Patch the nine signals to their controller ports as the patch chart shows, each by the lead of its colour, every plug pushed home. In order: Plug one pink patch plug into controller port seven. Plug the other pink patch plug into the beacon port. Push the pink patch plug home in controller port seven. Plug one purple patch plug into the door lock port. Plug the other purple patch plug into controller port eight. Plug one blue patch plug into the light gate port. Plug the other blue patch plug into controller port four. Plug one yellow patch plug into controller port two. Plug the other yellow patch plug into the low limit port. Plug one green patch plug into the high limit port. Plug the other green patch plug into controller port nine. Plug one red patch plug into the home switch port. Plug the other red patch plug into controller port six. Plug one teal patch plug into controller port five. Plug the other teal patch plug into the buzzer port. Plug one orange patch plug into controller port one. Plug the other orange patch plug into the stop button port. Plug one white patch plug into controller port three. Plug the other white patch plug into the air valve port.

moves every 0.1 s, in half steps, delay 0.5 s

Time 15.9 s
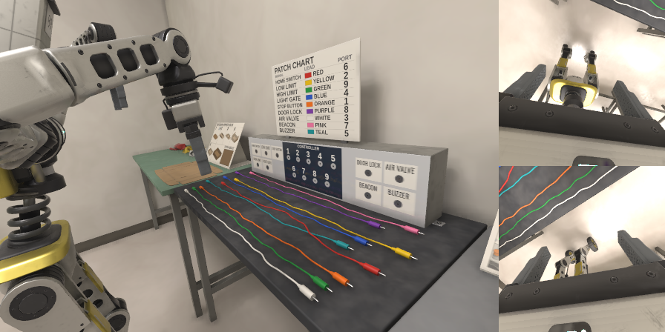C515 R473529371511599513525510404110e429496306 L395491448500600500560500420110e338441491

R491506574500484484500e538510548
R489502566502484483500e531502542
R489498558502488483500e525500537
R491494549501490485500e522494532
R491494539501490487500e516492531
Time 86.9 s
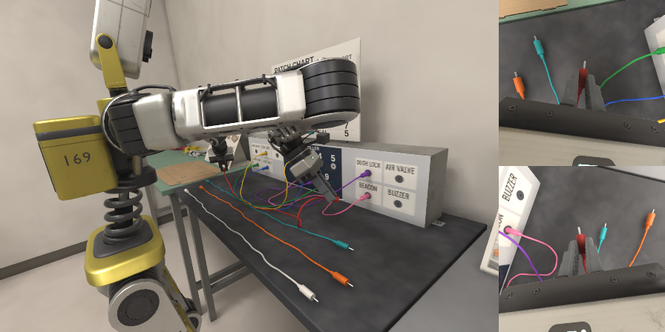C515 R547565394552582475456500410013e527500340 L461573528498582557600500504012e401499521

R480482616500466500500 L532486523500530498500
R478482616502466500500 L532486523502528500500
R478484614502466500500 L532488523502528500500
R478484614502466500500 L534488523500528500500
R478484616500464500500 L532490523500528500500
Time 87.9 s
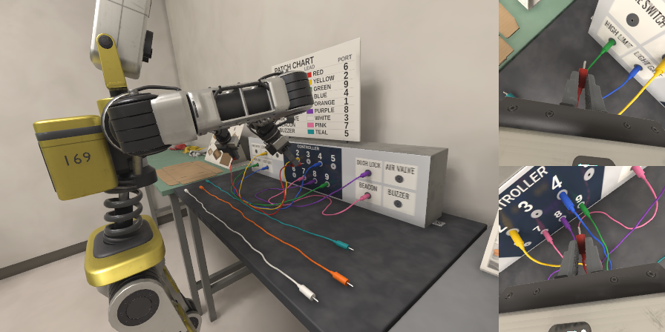C515 R536556457557582510517500402013e521497383 L478563540527582551588500452012e395496521

R511596530 L533500519500528500500
R511596512500496500500 L530500515500528500500
R507578503 L523502511500524500500
R504554499 L516502506500520500500
R501528498 L509500502500512500500e506492499
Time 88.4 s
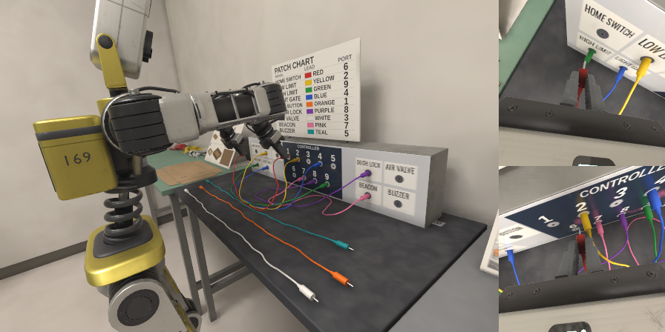C515 R531558486551582526546499411013e510502401 L487561546540582541572500431012e396496521

Le504494499
hold
R502500500
hold
hold
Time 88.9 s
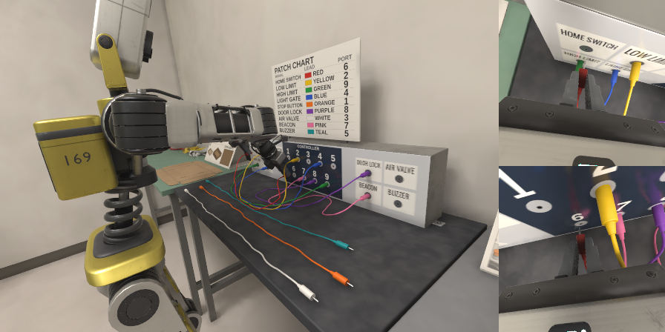C515 R533579491549582529552500414013e505514405 L494562550549582531554500416012e399497521

hold
hold
R501498498500498502500 L505500511499500504500
R505496497499498504500 L510498518496500507500
R511496502 L514498515
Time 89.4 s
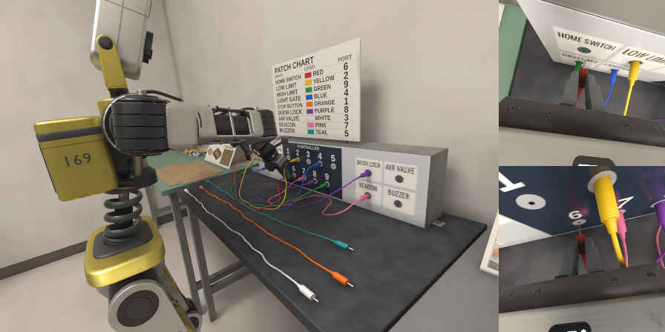C515 R533580491549582529552500414013e505515405 L494562550549582530552500415012e399496521

R512498505 L513500511
R510500508 L513502509
R513500509 L514500509
R521498509 L517498512
R527498510 L522498515
R529498510 L524498515502500500500
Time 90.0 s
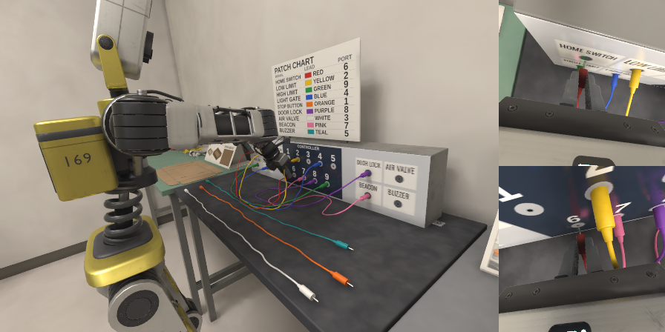C515 R534580490547583529553500415013e505515405 L496561552546584528552500415012e403496521

R531498509 L525496517
R531498509 L522498515
hold
R526498504 L519498512
hold
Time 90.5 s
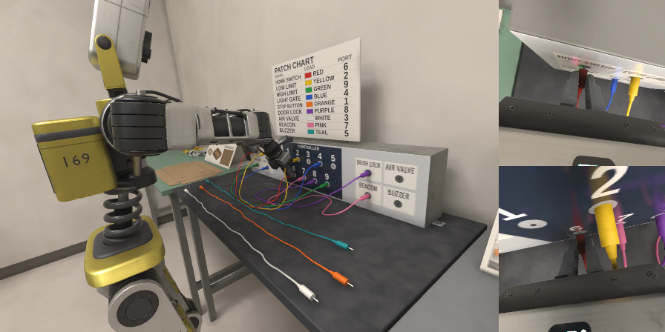C515 R537580492546584529553500415013e502516407 L499561554545585527552500415012e407496520

hold
R511498502 L508500506
R498500500 L496500501
R496500499 L494500499
hold
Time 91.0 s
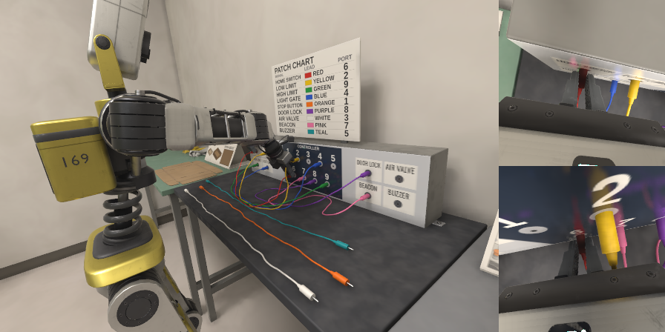C515 R538580493545584529553501415013e501517408 L500561555544585527552500415012e410497520

L498500499
hold
R498500499500500500510 L498500499500500500510
hold
hold
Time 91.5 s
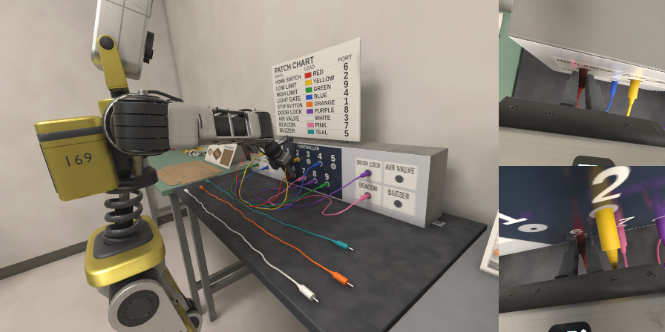C515 R538580493547583529552500415013e503516407 L500561555546584528552500415012e407496520

R500500500
R498498499 L496498499
R484484492 L484486494
R474466484500502500500 L469476489500498500500
R471438480500510500500 L447474484500490500500
R477416481498518500500 L430482484500480500500
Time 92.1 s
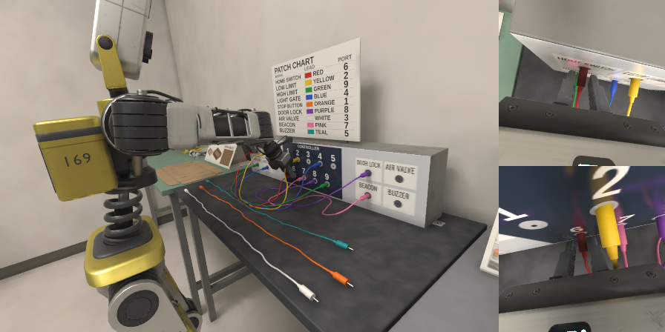C515 R537580492547583530553500415023e503516407 L499561554547584528552500415022e407496520

R488400484498526500500 L429492488500472500500e444494499
R498398482500530500500 L436502491500468500500e458496498
R507414459500532500500 L447506492500466500500
R514440431500532500500 L451506493500466500500
R518476409500532500500 L453508495500464502500
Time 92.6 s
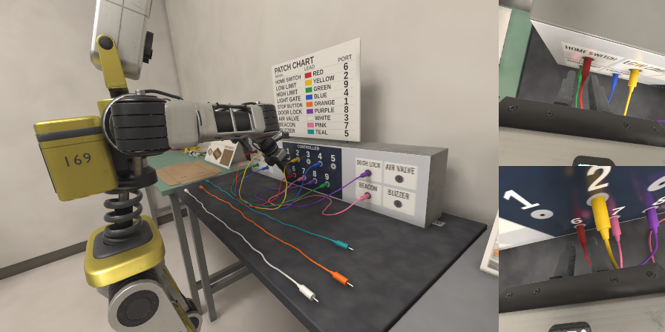C515 R533575490548583529551500414023e507510404 L495558553546584529553500415022e399495521

R519508399498532500500 L453510495502464501500
R520526394498532500500 L455512494502466500500
R520530393498532500500 L453514495500466500500
R518530393500534500500 L453516493500466500500
R518532393500534500500 L455518492500466500500
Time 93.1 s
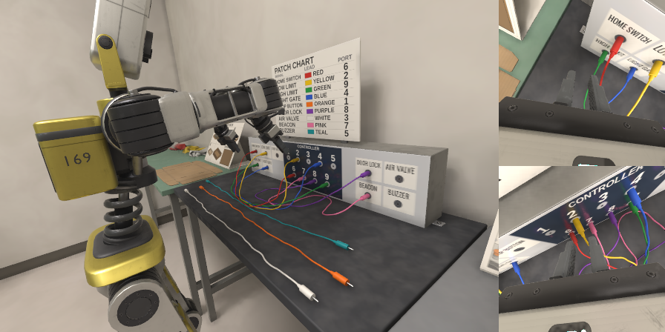C515 R532549480554583515526500403023e510496400 L476557550535584542576500435022e387494520

R518532393498532500500 L457520492500464500500
R518532393498532500500 L459522491500464502500
R516530393498532500500 L459524491500466502500
R516530395498532500500 L460526489500466500500
R516528395498532500500 L460526489502466500500
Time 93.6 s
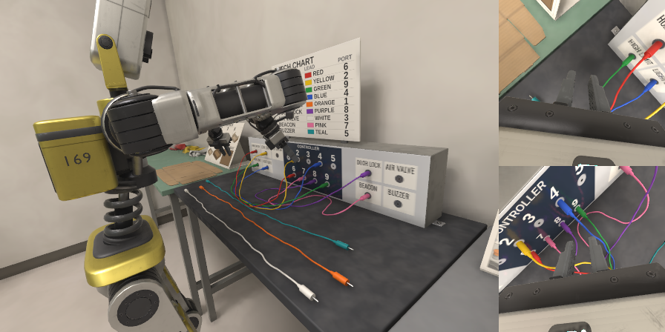C515 R537553455556583500499500400023e521496384 L465560548522583551592501460022e383496520

R516528395500532500500 L463528490502466500500
R516530395500532498500 L465528490500466500500
R514530396498532499500 L465530490500466500500
R514530396498532500500 L467532489502464500500
R515530398500532500500 L469532489502464500500
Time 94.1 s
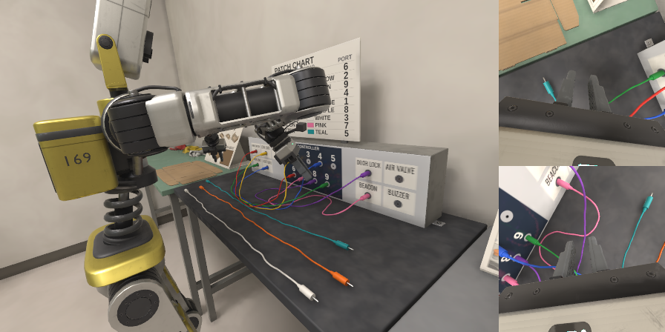C515 R541562423553582481467500406023e527499365 L452566546502583556600501495022e383498520

R513538408500532500500 L470532487500466500500
R511546425500532500500 L472530488500468500500
R507546451500528500500 L480524492500470500500
R504538472498522500500 L486516493500476500500
R501522487498514500500 L491508498500486500500
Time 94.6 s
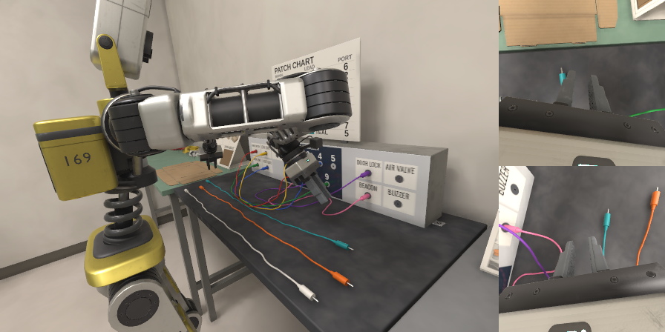C515 R546570395546582466441500420023e528502346 L442575543484582555596500528022e386501521

hold
L500500500
hold
hold
hold
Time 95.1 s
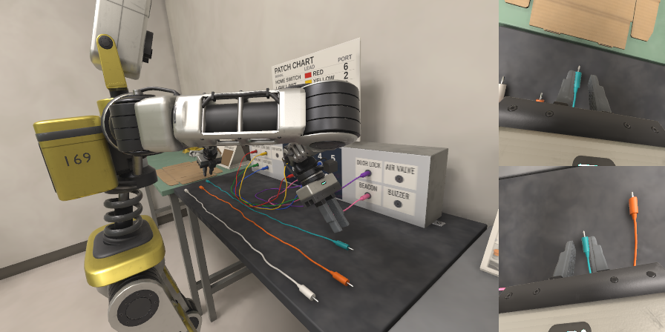C515 R548581378535582455422500438023e526508336 L436581540469582549584500554022e389503521

R500514502 L500516500500498500500
R500530502500502500500 L500530500500496500500
R500538500 L500536500
R500532500 L500532500
R498524500 L500526498
R500516500 L500516500
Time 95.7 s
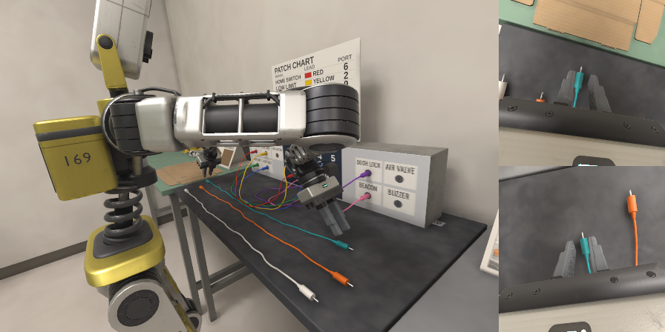C515 R548582377534582454420500440023e527508336 L436582540468582548583500556022e390503521

R500508500 L500508500
R500502500
L500500500
R500500500500500500477 L500500500500500500478
hold
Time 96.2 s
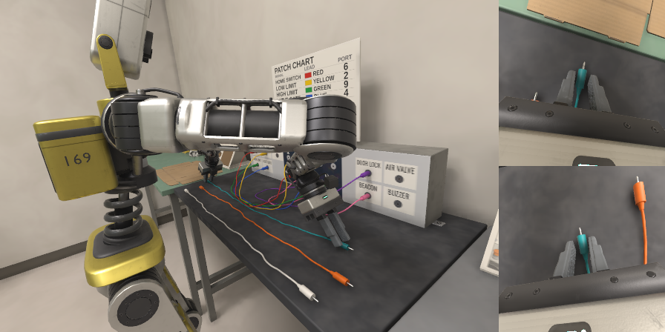C515 R548590378534582454419499441023e527512339 L436590540467582547582500557022e393506521

hold
hold
hold
hold
R500490500500492500500 L504476499500508498500
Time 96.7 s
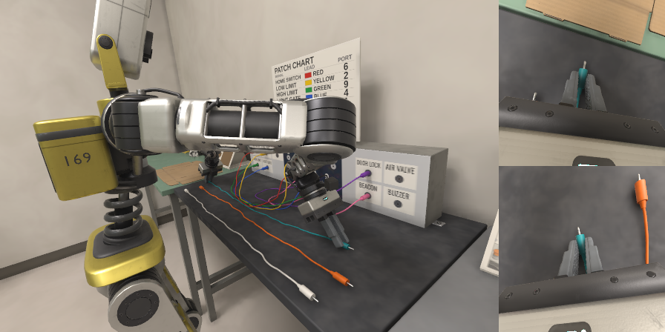C515 R548591378534582454419500441012e527513339 L436591540468582547582500557013e394506521

R502478501500484500500 L511452495499518496500
R502466501502478500500 L525432484499526494500
R505460503500474500500 L541426472499528494500
R507456504500472500500 L560430457499528494500
R509454504500474498500 L573442444499528494500
R514454505500474500500 L584458437499530494500e556478501
R520456508500472500500 L587470434498530492500e567478498
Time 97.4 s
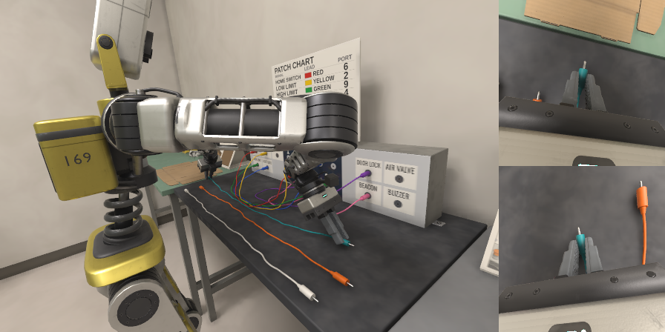C515 R548587378537582457424500434012e526511337 L437584539474583549587498549012e390505521

R527460510500472500500 L589478432498530492500
R532462513500474500500 L590484427498530492500
R536470514500474500500 L590488429498530492500
R541472515500472500500 L590488429498530492500
R543478515500472500500 L590490427498530492500
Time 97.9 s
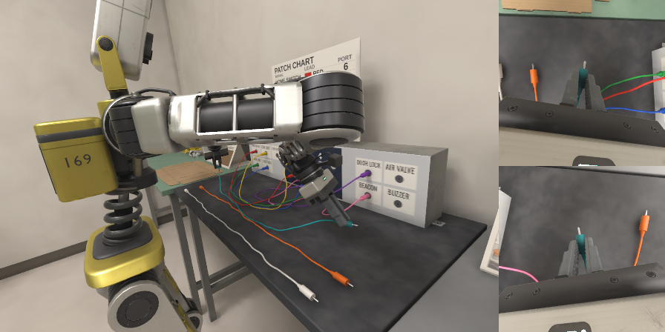C515 R551576379547582468443500418012e525505330 L456569526493584553597493524012e394499521

R543482516500472500500 L592490427498530492500
R545486518500472498500 L592488429498530492500
R545488518501472498500e499490496 L590488427498530492500e568490467
R545492518502474500500 L590488427498530492500
R546494520500474500500 L590488427498530492500
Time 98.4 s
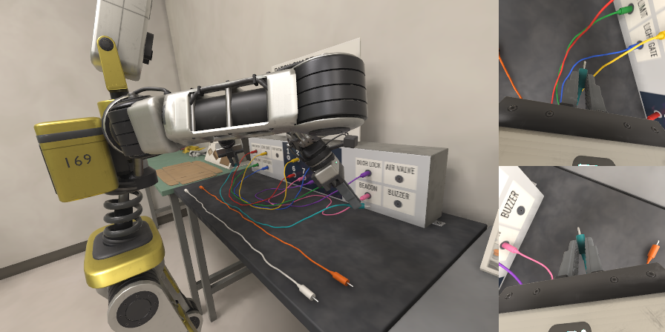C515 R560566383554582481466500406012e523501325 L480564506513585551599487496012e414496519

R544500522500472500500 L590488427498530492500
R542504523500472500500 L590486427498530492500
R540510523500472500500 L589488425498530492500
R539516524502472500500 L589488425498530492500
R535524525502474500500 L587488426498530492500
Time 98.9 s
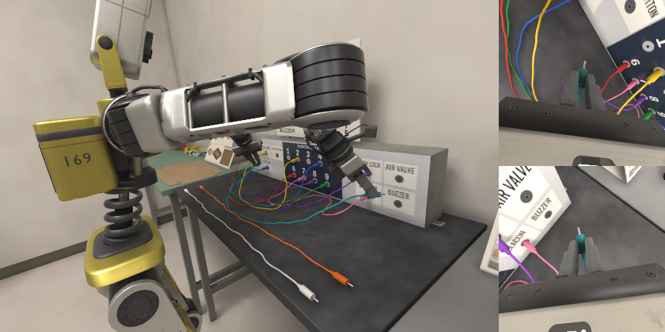C515 R573563387557582495491500400012e522498323 L504561486532584544593480470012e434495510

R530530522500474500500 L589490425498530492500
R523536519500472500500 L590494427498530492500
R518540516500472500500 L590500429498530492500
R511540512500472500500 L585506435498530492500
R506538509500474500500 L577512445498530492500
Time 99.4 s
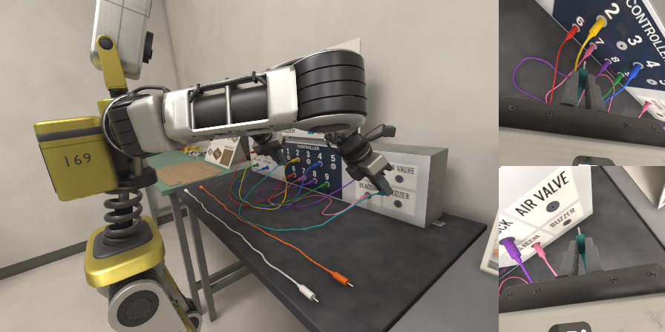C515 R584566393557582510517500401012e523500325 L528558466548582531580474446012e450496498

R503532505502476500500 L561520461498528492500
R499522504500480500500 L540522478498522492500
R498512500500490500500 L519514493499512494500
L506506501500504498500
R500500498500500500500
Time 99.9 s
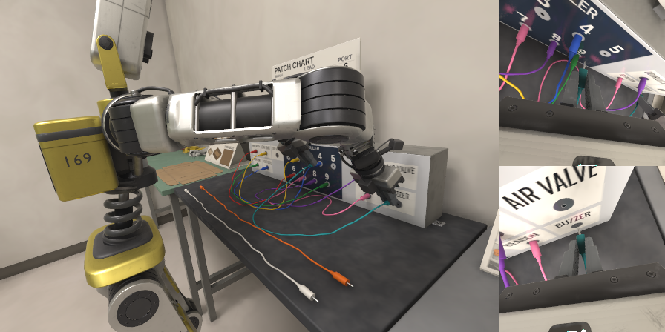C515 R589576398552582524542500409012e524504328 L552558447559579515560469427012e462500482

hold
R502498500 L500500502
R502496500 L505500511
R504496499501500498500 L509500519
R508496500 L510500516
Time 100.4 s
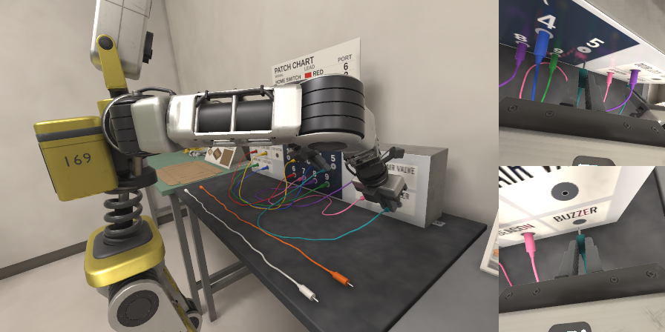C515 R589580399549582530552500414012e524506328 L559561443564577506549466420012e464505477

R511498504 L511500512
R513500509 L512500507
R513502509 L514500509
R519498510 L515498513
R524496515 L519498520500500500500
R526496516 L522498524
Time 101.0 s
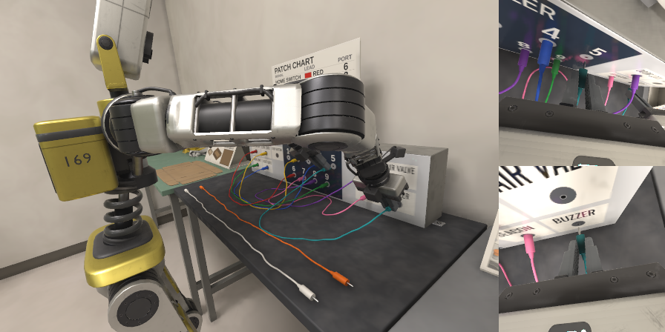C515 R590580398550581530552500415012e524506328 L561562446564577506549466420012e464506477

R526496516 L520500524
L520500524
hold
hold
hold
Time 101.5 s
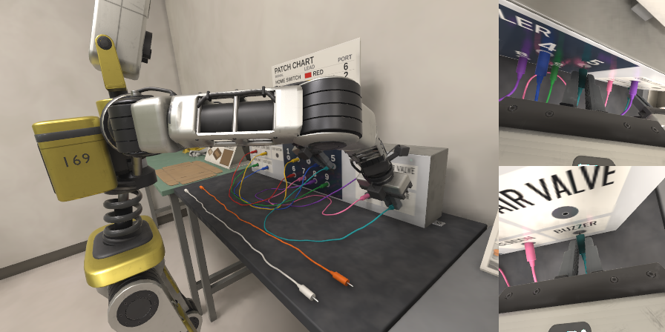C515 R593580400549582530552500415012e525507332 L564561447563578505548466420012e465507475

R507498504 L504500507
R498500499e497492486 L498502499
R496500499 L495502497
hold
hold
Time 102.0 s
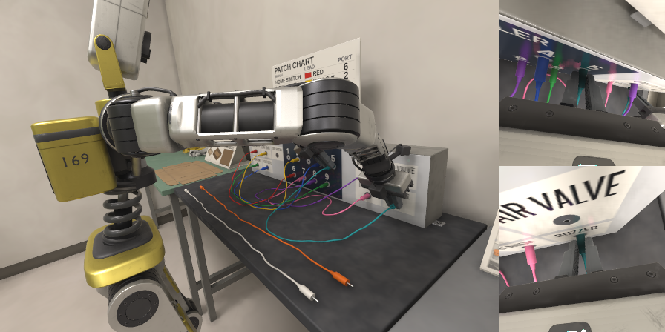C515 R594580401548583529552500415012e526507333 L565561448563578504548466419012e466508473

R498498499500500500510 L497500497500500502510
hold
hold
R500500500 L498500500
R498500499 L497498503
